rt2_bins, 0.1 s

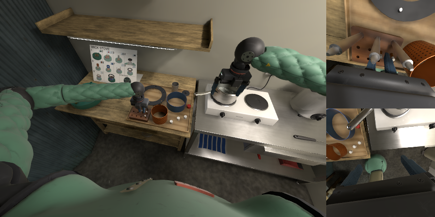R 586 -260 1124, 0 0 -100, 0 -100 0, 110. L 629 201 857, 0 0 -100, -14 -99 0, 21. Base. Camera 137 6 1556, 60 5 -80, 9 -100 0

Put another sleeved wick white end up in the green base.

0 128 128 128 128 128 128 0 128 128 128 128 128 128 255 128 128 128
